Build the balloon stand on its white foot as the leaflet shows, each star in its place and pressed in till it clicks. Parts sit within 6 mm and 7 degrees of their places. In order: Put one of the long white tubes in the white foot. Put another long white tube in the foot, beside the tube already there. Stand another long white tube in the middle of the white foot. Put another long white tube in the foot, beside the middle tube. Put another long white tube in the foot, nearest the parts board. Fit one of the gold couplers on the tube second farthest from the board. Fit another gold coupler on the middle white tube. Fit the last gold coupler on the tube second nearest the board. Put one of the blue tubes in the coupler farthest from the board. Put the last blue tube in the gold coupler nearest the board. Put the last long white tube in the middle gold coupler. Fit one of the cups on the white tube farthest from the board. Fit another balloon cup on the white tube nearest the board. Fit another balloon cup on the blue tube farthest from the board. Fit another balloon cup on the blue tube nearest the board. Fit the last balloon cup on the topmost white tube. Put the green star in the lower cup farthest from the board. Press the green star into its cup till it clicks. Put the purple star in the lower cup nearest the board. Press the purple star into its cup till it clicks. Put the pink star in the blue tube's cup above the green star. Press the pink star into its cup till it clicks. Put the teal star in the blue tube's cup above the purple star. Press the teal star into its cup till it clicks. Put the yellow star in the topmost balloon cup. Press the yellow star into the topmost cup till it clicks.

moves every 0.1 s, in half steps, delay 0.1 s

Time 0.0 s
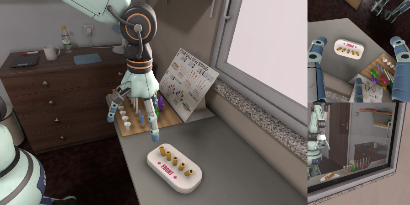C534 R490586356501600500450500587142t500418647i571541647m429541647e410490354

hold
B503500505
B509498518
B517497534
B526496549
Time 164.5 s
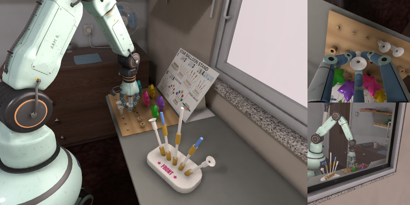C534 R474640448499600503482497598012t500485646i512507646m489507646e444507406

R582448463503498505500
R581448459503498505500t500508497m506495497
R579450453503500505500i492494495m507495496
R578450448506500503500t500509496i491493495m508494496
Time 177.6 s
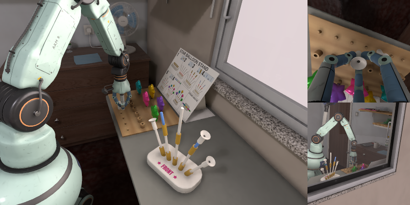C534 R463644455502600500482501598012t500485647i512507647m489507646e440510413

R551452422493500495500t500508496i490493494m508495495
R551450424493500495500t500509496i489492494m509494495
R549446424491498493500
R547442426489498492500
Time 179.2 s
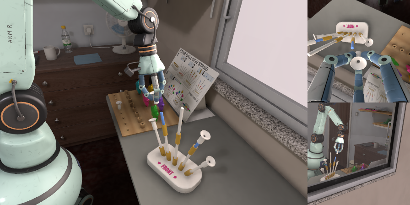C534 R502593396519596480481524595012t500485647i512507647m489506646e425488374

R515514482t500507497i493494496m506496497
R507514491
R503504496498500498500
R500500500
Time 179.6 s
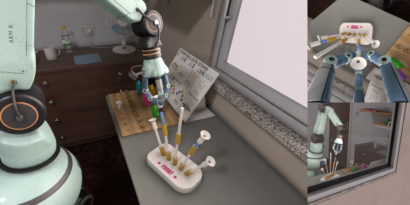C534 R505595392520596478482525595012t500485647i512507647m489506646e426489374

hold
R502502502
R502508502498500500500
R501516504494500501500
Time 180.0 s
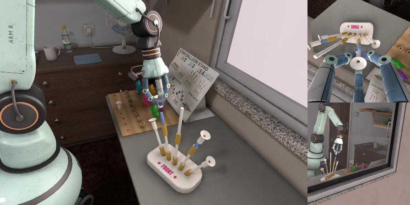C534 R505595393520595478482526595012t500485647i512507647m489506646e427489374

R502520502494502501500
R504520501496502499500
R502514498498500500500
R502510498
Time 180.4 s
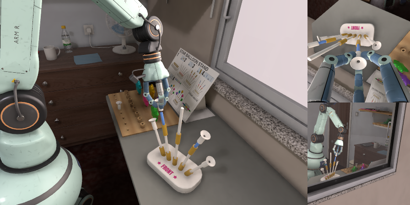C534 R506599393520594474482530594012t500485647i512507647m489506646e430490376

R502508498
R502508498
R502508498
R502508498
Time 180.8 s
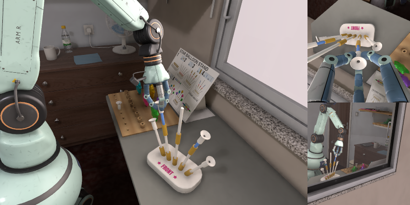C534 R506601392520595474482530594012t500485647i512507647m489506646e431490377

R500506498
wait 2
R500500500
R500502500
R502508498
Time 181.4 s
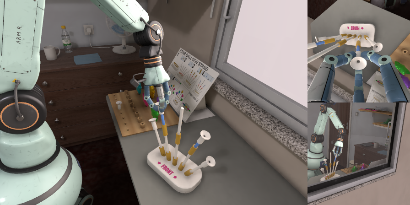C534 R507602392520595474482529594012t500485647i512507647m489506646e432491377

R505514497
R505516495
R503514496t500505498i494495497m504497498
R502508498t500502499i498498499m501499499
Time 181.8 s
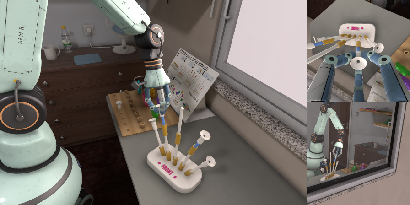C534 R507605392520595474482529594012t500485647i512507647m489506646e434491378

Rt500499500i501501500m499501500
R500502498t500497500i503502500m497502500
Rt500495500i504502500m496502500
Rt500486499i513507499m488507500
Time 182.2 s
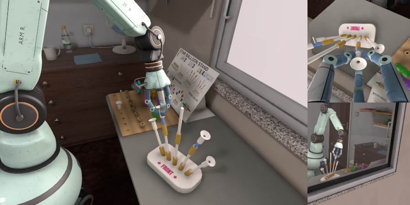C534 R507606391520595474482530594016t500483647i514508647m487508646e434491378

Rt500489500i511506500
hold
Rt500499500i503502500
hold
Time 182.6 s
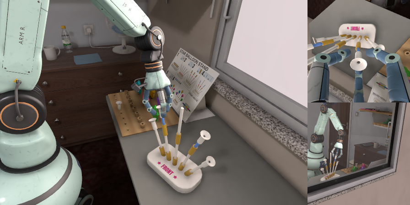C534 R507606391520595474482530594041t500471647i525514647m476514646e434491378

hold
hold
R497482506
R492464511
R488456514
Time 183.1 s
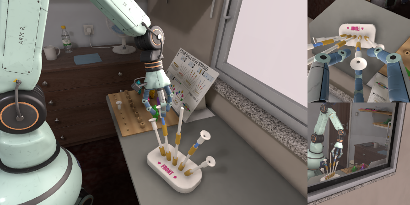C534 R507603392520595474482529594042t500471647i526515646m475514646e432491377

R488462516
R482476528502502502500
R474496539502504502500
R466514556504506503500
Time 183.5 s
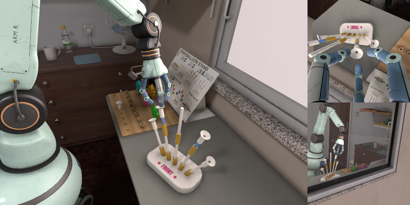C534 R504596396519595475483529594042t500471647i526515646m475514646e429489376

R458528567506506503500
R453538572508508503500
R451544574509510505500
R449546578509510505500
